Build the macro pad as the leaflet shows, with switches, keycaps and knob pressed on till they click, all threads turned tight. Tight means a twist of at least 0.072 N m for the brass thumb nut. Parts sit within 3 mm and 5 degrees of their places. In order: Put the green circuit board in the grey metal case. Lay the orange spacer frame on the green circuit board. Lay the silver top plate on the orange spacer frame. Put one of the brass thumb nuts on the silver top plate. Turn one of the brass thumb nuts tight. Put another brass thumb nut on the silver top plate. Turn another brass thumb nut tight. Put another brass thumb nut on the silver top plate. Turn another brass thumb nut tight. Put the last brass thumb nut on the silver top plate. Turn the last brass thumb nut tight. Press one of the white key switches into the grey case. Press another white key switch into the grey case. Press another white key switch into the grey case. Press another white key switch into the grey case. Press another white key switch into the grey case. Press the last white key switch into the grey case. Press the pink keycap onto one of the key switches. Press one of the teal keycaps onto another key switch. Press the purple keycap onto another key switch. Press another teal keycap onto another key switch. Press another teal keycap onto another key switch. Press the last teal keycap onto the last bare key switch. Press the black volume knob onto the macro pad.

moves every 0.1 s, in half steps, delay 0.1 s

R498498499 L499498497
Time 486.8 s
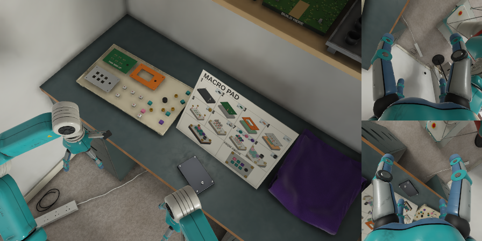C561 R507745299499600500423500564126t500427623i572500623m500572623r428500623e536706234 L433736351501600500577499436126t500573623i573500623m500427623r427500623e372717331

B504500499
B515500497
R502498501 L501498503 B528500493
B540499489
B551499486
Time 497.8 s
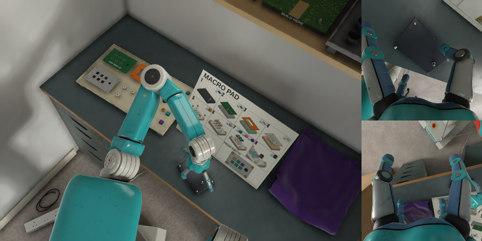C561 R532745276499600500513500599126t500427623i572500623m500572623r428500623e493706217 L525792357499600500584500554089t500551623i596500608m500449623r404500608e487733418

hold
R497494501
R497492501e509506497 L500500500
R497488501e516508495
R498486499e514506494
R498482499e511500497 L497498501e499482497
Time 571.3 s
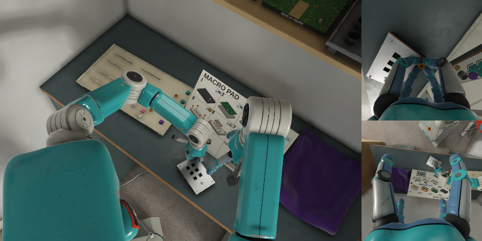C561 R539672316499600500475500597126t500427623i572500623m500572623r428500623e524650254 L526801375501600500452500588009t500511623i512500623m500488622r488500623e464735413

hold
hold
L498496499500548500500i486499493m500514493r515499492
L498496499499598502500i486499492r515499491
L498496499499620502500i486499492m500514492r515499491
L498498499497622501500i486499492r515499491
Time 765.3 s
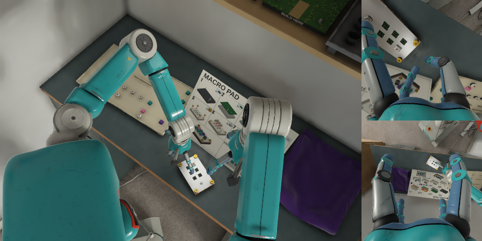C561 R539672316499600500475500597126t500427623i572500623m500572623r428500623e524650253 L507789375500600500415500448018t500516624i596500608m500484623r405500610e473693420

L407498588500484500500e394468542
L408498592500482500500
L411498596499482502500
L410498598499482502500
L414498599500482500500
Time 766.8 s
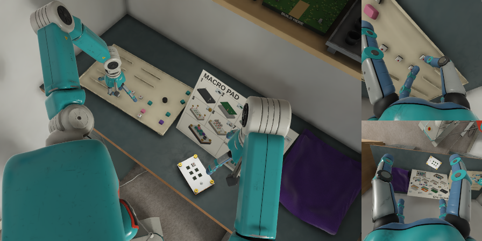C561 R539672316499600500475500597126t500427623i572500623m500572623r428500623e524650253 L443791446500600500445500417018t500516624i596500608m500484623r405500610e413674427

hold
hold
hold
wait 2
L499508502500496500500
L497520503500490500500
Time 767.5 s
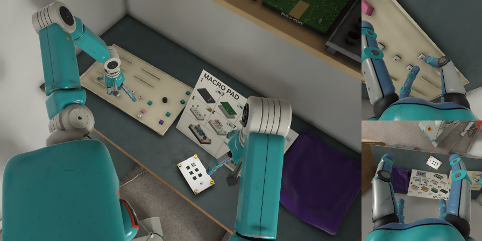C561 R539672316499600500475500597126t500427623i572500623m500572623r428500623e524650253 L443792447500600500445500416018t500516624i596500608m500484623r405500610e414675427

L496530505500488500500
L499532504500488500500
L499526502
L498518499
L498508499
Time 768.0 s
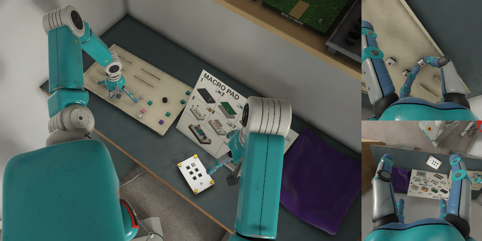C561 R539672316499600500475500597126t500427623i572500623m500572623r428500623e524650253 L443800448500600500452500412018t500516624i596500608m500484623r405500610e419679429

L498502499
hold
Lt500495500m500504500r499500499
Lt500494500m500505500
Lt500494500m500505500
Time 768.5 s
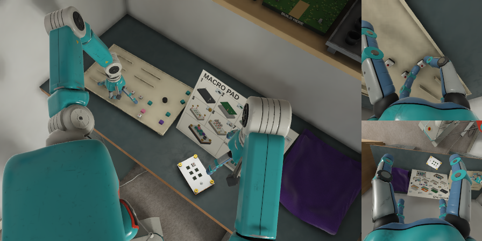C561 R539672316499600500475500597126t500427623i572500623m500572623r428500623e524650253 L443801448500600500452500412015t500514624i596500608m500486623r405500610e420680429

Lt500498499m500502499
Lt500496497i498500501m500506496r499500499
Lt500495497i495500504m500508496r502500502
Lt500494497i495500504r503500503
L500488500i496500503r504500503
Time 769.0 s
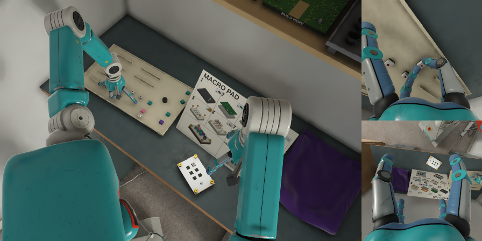C561 R539672316499600500475500597126t500427623i572500623m500572623r428500623e524650253 L443801448500600500452500412010t500511623i593500611m500488623r407500611e420680429

L500478500i496500503
L500474500t500495498i496500503r503500502
L498476499i496500503r504500503
L498484499
Li496500503r504500503
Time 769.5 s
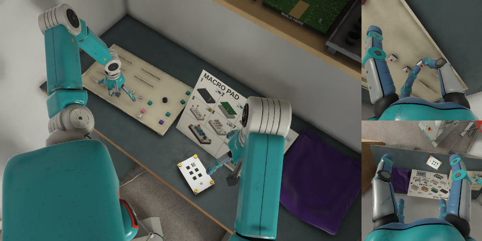C561 R539672316499600500475500597126t500427623i572500623m500572623r428500623e524650253 L442796448500600500452500412010t500511623i588500615m500487623r412500615e417677428

L501498498i496500503r502500501
hold
hold
L504486495r502500501
L514476483500502500500
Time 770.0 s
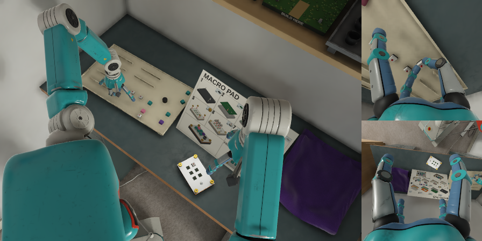C561 R539672316499600500475500597126t500427623i572500623m500572623r428500623e524650253 L443796447500600500452500412010t500511623i584500618m500487623r415500617e416677428

L535474456501508498500
L556480430501512498500
L570490413500514500500
L576496405500514500500
L579498401500514500500
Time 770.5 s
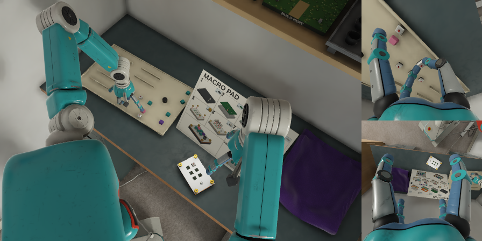C561 R539672316499600500475500597126t500427623i572500623m500572623r428500623e524650253 L456791431500600500444500417010t500511623i583500618m500487623r417500618e416675428

L579498401500514500500e563526514
L579498401498514499500e576526511
L581498402498514499500
L581498402500514500500
L583498404501514498500
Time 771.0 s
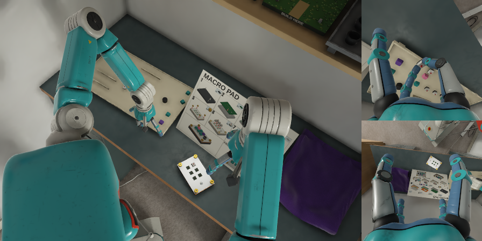C561 R539672316499600500475500597126t500427623i572500623m500572623r428500623e524650253 L478791404500600499434499425010t500511623i583500618m500487623r417500618e434683431

L584498407501514498500
L586498408498514499500
L589498411498514499500e613532462
L594498414500514500500
L597498419500516500500
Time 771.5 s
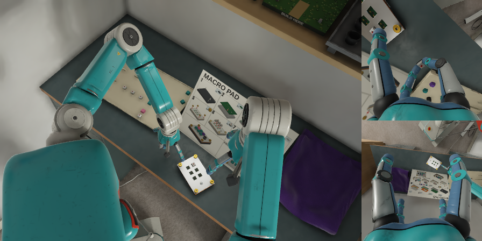C561 R539672316499600500475500597126t500427623i572500623m500572623r428500623e524650253 L501791380500600499424499435010t500511623i583500618m500487623r417500618e462693426

L598500424500516500500
L592508435500514500500
L579518443498510499500
L549524463499506497500
L522526484
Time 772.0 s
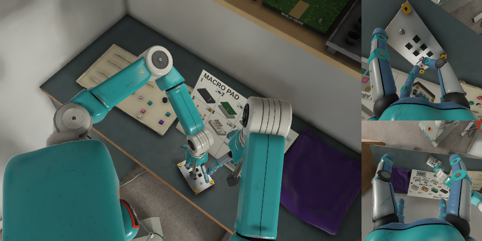C561 R540672316499600500475500597126t500427623i572500623m500572623r428500623e524650253 L525794362499600498417499444010t500511623i583500618m500487623r417500618e486700411

L505516497
L498504499500500500500
L498498499
hold
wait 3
L498508499501502498500
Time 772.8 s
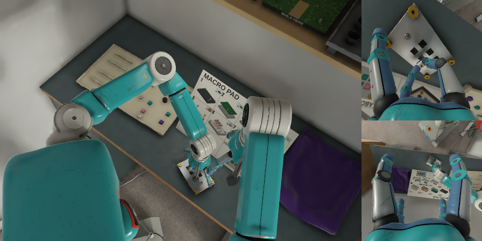C561 R539672316499600500475500597126t500427623i572500623m500572623r428500623e524650253 L527798361500600499417499445010t500511623i583500618m500487623r417500618e488703408

L498520499501506498500
L498520499
L498512499
hold
L498500499
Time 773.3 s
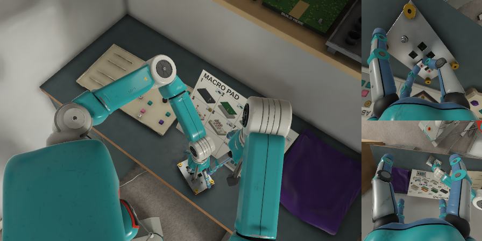C561 R539672316499600500475500597126t500427623i572500623m500572623r428500623e524650253 L527802361501600499415500447010t500511623i583500618m500487623r417500618e488706407

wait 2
Lt500497498m500506497
Lt500499499m500502499
Lt500501500m500499500
Lt500502500m500498500
Lt500502500m500497500
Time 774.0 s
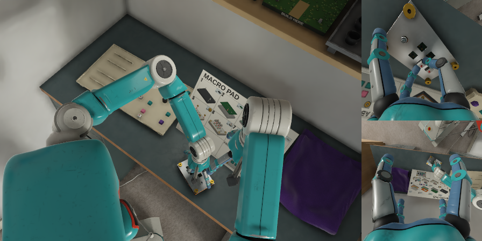C561 R539672316499600500475500597126t500427623i572500623m500572623r428500623e524650253 L527802361501600499415500447012t500512623i583500618m500486623r417500618e488706407

Lt500502500
Lm500499500
hold
L498496499m500501500
hold
L500494500t500501500i502500499r498500499
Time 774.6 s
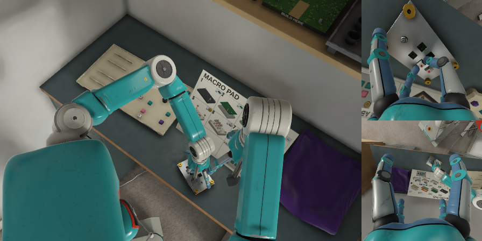C561 R539672316499600500475500597126t500427623i572500623m500572623r428500623e524650253 L527802361501600499415500447016t500514623i583500618m500485623r417500618e488706407

L500490500i507500495r493500495
L500484500t500495500i512500491m500504500r487500491
L499482502m500505500
L499482502t500494500i507500494m500505500
Lt500494500m500506500
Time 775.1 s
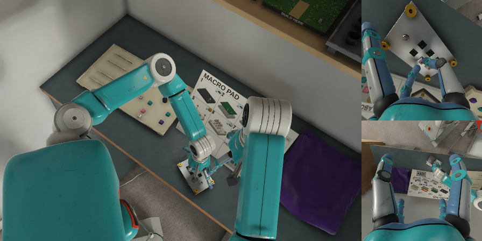C561 R539672316499600500475500597126t500427623i572500623m500572623r428500623e524650253 L527799361501600499415500447009t500510624i594500610m500488623r405500610e488705407

Lt500494500m500506500
L498502499t500495500m500506500
L498508499t500498499m500503499
L498514499t500494497i498500502m500509495r503500502
L500520500i496500503m500508496r505500504e507510490
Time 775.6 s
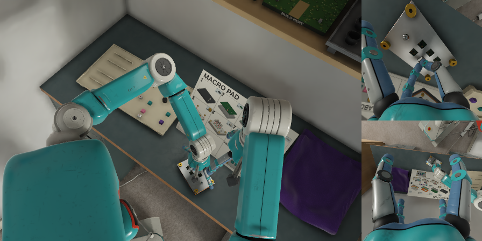C561 R539672316499600500475500597126t500427623i572500623m500572623r428500623e524650253 L527800361501600499415500447000t500505624i596500608m500494624r404500609e488705408

L498528499t500493497i495500504m500509496r505500504
L498540499i495500504r505500504
L497538501i496500503r505500504
L497538501i495500503r506500504
Li495500503r506500504
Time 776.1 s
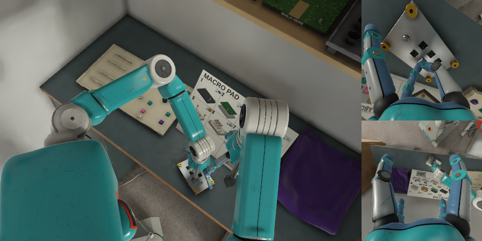C561 R538671316499600500475500597126t500427623i572500623m500572623r428500623e524650253 L527800361502600499415501447000t500502622i590500613m500494624r411500614e489705407

hold
L497534501t500496498
L497512501t500501500i502500499m500505497r498500499
L497488501t500508501i505500497m500497499r492500494
L497470501499498502500t500513501i507500496m500491499r489500492
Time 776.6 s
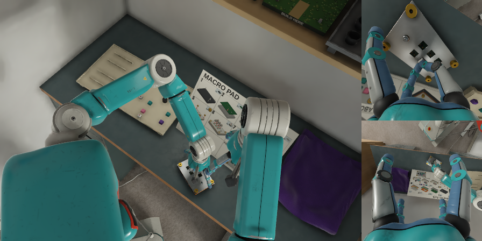C561 R539672316499600500475500597126t500427623i572500623m500572623r428500623e524650253 L527800361501600499415500447000t500503622i587500615m500493624r415500617e489705407

L495454503500496500500i507500495r490500492
L480448510500494500500i506500495r494500495
L463450524500492500500t500503500
L433464546500490500500i503500497
L409480563500486500500
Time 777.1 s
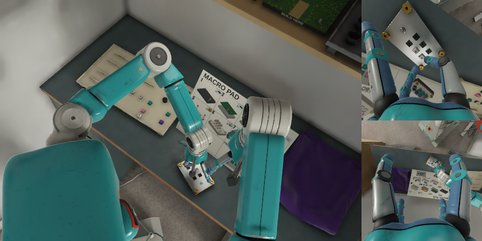C561 R539672316499600500475500597126t500427623i572500623m500572623r428500623e524650253 L522789365501600499418500443017t500515623i594500611m500485623r404500608e485697412

L395490572500486500500
L394496576502486501500i503500497
L399498581502486501500
L403498587499486502500e392468535
L412498594499486502500e391464526
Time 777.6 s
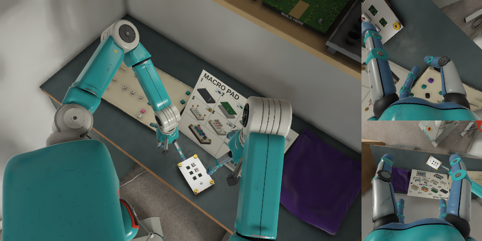C561 R539672316499600500475500597126t500427623i572500623m500572623r428500623e524650253 L495788385501600500426500433018t500516623i594500610m500485623r404500608e459690427

L420496601500486500500e392462516
L426498607500486500500e401464507
L433498611500486500500
L439498613501486503500
L444498617501486503500
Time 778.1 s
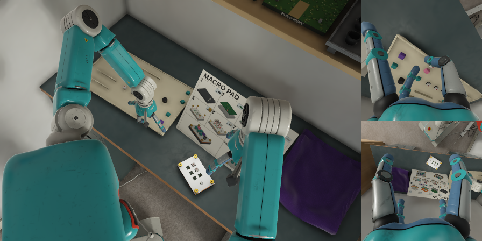C561 R539672316499600500475500597126t500427623i572500623m500572623r428500623e524650253 L475788413501600499436500423018t500516623i594500610m500485623r404500608e431681430

L448498618500486500500
L450498618500486500500
L454500611500486500500
L460504601500488500500
L472510569
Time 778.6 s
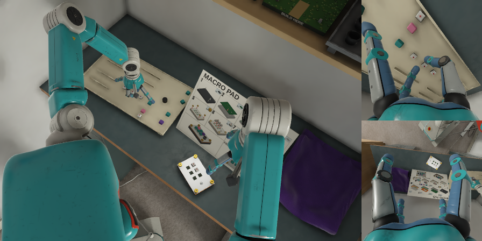C561 R539672316499600500475500597126t500427623i572500623m500572623r428500623e524650253 L462788444500600500447500415018t500516623i594500610m500485623r404500608e420677429

L482514536
L491510514
hold
hold
hold
L500498500
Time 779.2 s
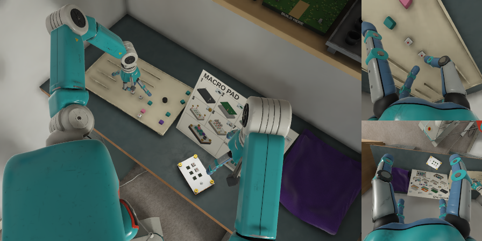C561 R539672316499600500475500597126t500427623i572500623m500572623r428500623e524650253 L459791452500600500448500415018t500516623i594500610m500485623r404500608e422679429

hold
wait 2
L499510497500496500500
L499522497500494500500
L499532497500492500500
L501536498500492500500
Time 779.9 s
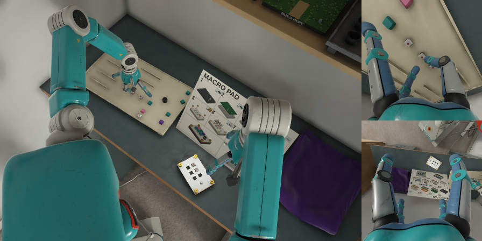C561 R539672316499600500475500597126t500427623i572500623m500572623r428500623e524650253 L459793452500600500450500414018t500516623i594500610m500485623r404500608e423680430

L500530500
L498522499e522512503
L498510499e516504501
Le506500500
hold
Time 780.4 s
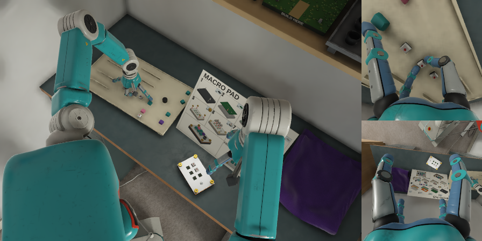C561 R539672316499600500475500597126t500427623i572500623m500572623r428500623e524650253 L459801452500600500453500412018t500516623i594500610m500485623r404500608e428684431

Lt500496500i502500498m500503500
Lt500495500m500504500
Lt500495500m500504500
Lt500495500m500505500
Lt500497498i502500498m500504497r501500501
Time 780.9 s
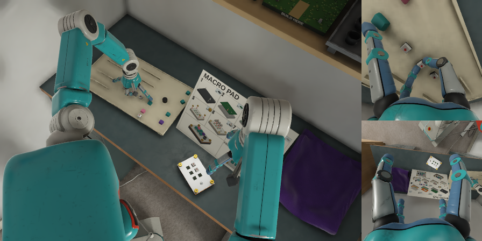C561 R539672316499600500475500597126t500427623i572500623m500572623r428500623e524650253 L459801452500600500453500412012t500512623i594500611m500487623r404500608e428684431

Lt500496497i499500500m500507496r505500504
Li498500502
L500490500t500494498i498500502m500508497r505500504
L500478500i499500501r505500504
L498474499i499500501r505500504
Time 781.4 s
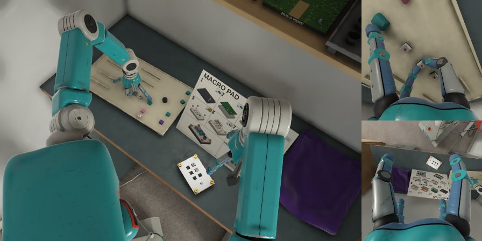C561 R539672316499600500475500597126t500427623i572500623m500572623r428500623e524650253 L459800452500600500453500412010t500511623i590500614m500488623r408500612e428684431

L498476499r506500504
L500484500
Lr504500503
hold
hold
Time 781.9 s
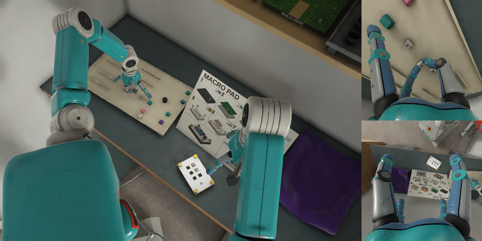C561 R539672316499600500475500597126t500427623i572500623m500572623r428500623e524650253 L459796452500600500453500412010t500511624i589500614m500487623r415500617e425681430

L501486492500502500500
L507476479500504500500r499500499
L521474448500508500500
L533480416500512500500
L541488396501514498500i499500500r501500500
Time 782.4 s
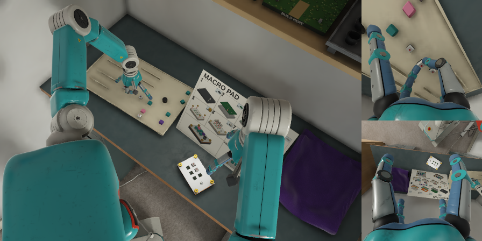C561 R539672316499600500475500597126t500427623i572500623m500572623r428500623e524650253 L461792446500600500450500413010t500511624i589500614m500487623r416500618e423679429

L544494386501514498500
L548498381500514500500
L550498382500516500500i496500502
L555498385500516500500i495500503
L560498389499514497500e584530499
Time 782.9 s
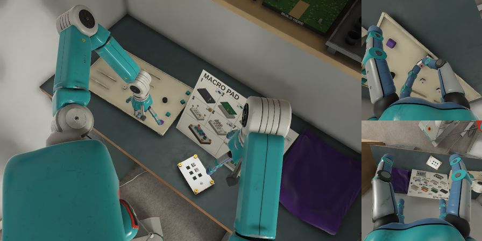C561 R539672316499600500475500597126t500427623i572500623m500572623r428500623e524650253 L474791416500600500438500421010t500511624i587500615m500487623r417500618e430681430

L567498393499514497500
L574498398498516499500
L579498401498516499500
L586498406500514500500
L591498411500514500500e610524457
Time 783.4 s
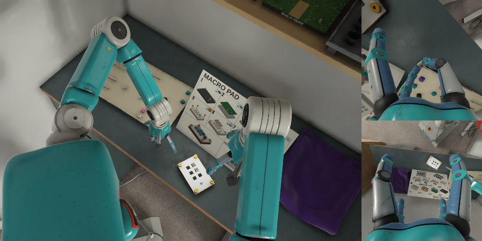C561 R539672316499600500475500597126t500427623i572500623m500572623r428500623e524650253 L493791387501600499427500431010t500511624i583500618m500487623r417500618e455690428

L596498415501516498500
L597498419501516498500
L594500421498516499500
L588508427498514499500
L577518436500512500500
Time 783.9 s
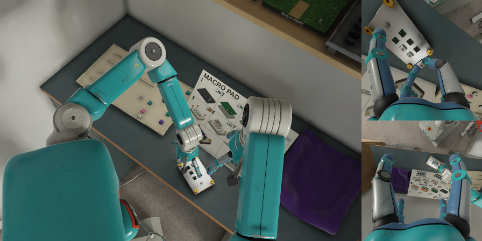C561 R539672316499600500475500597126t500427623i572500623m500572623r428500623e524650253 L518791365501600499418500442010t500511624i583500618m500487623r417500618e482697414

L549524459501508498500
L521526481
L504516495
L500504500
hold
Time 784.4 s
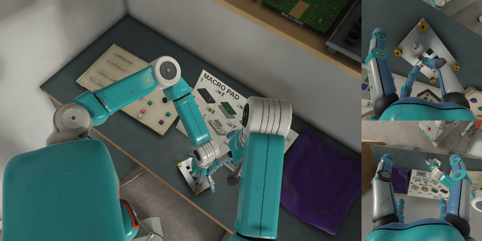C561 R539672316499600500475500597126t500427623i572500623m500572623r428500623e524650253 L530797355501600499415500447010t500511624i583500618m500487623r417500618e492703403

hold
hold
hold
hold
L498510499498502499500
L498520499
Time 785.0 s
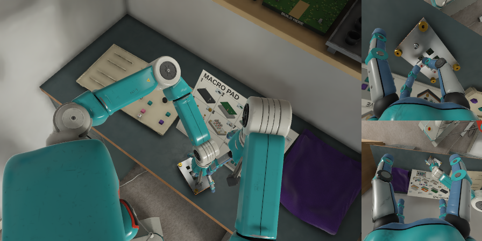C561 R539672316499600500475500597126t500427623i572500623m500572623r428500623e524650253 L530798355502600499415501447010t500511624i583500618m500487623r417500618e492703404

L497520501
L498512499
hold
L498500499
hold
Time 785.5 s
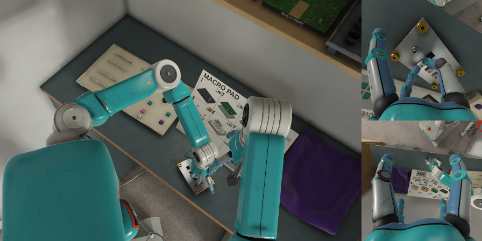C561 R539672316499600500475500597126t500427623i572500623m500572623r428500623e524650253 L530802355502600498415500448010t500511624i583500618m500487623r417500618e492706403

hold
Lt500497498m500504498
Lt500501500m500501500
Lt500502500m500499500
Lt500503500m500497500
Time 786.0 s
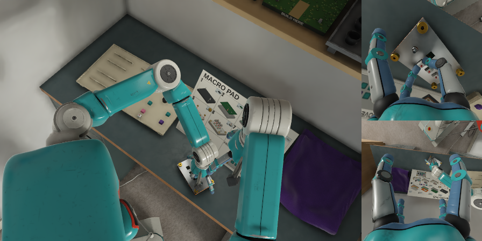C561 R539672316499600500475500597126t500427623i572500623m500572623r428500623e524650253 L530802355502600498415500448011t500512624i583500618m500487624r417500618e492706403

Lm500497500
Lt500502500
Lm500498500
Lm500498500
Lt500501500
L498496499m500499500
hold
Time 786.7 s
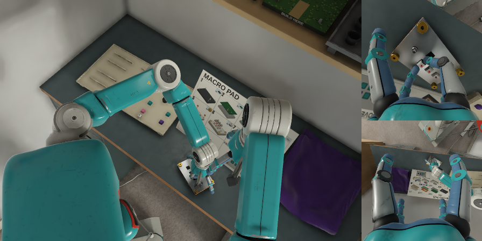C561 R539672316499600500475500597126t500427623i572500623m500572623r428500623e524650253 L530802355502600498415500448017t500514623i583500618m500484623r417500618e492706403

Lt500501500i502500499m500501500r498500499
L500492500i507500495r493500496
L500486500i509500494m500502500r490500494
L500482500t500495500i511500492m500505500r489500492
L499482502501500503500m500505500
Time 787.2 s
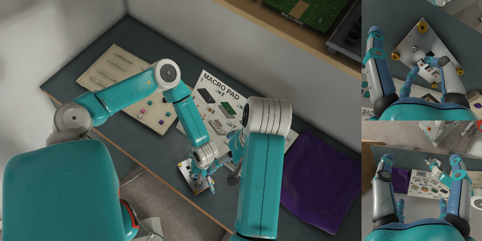C561 R539672316499600500475500597126t500427623i572500623m500572623r428500623e524650253 L530801355502600498415500448018t500515623i588500614m500484623r410500614e492706403

L499484502t500495500m500506500
L500490500501500503500t500495500m500506500
L499498497t500495500m500506500
L499506497t500495500m500506500
L498512499m500503499
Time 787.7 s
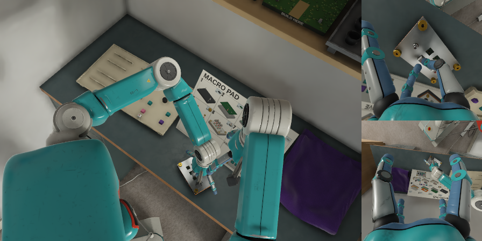C561 R539672316499600500475500597126t500427623i572500623m500572623r428500623e524650253 L530798356500600499415499448003t500508623i596500609m500492624r404500609e492704403

L498518499t500495498i498500501m500508496r501500501
L497524501t500495497i495500504m500509495r504500503
L497532501i495500504r505500504
L496536501t500494497i495500504r505500504
L496536501i495500504r505500504
